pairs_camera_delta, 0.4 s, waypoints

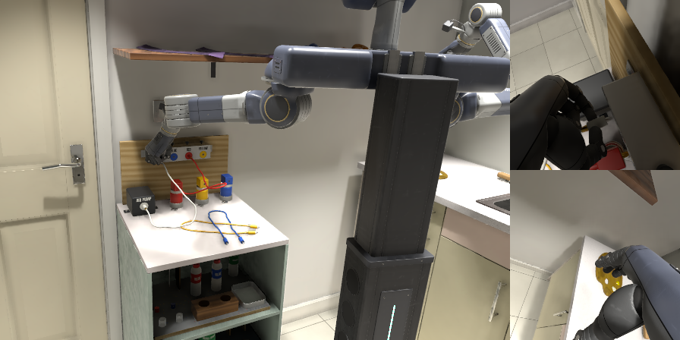R 640 -306 1391, -6 95 31, -23 -31 92, 96, tips 15 -12 123, 21 106 124, 4 106 125, -13 107 122, -28 104 102. L -349 -27 1516, 8 71 70, 84 -42 34, 0, tips 17 -36 105, 18 -57 107, 6 -45 63, -10 -43 56, -22 -42 51. Base. Camera 640, 6 -95 -31

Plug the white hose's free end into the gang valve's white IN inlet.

R: position x=+0 y=+0 z=-1 | L: position x=-3 y=-6 z=+11 rotation rx=+0.0 ry=+0.0 rz=+0.1 thumb thumb_x=+2 thumb_y=-17 thumb_z=-10 index index_x=+4 index_y=+17 index_z=-11 middle middle_x=+0 middle_y=+0 middle_z=+0 ring ring_x=+0 ring_y=+0 ring_z=+0 little little_x=+1 little_y=+1 little_z=+1 | base forward=+0 left=+0 turn_left=+0.0
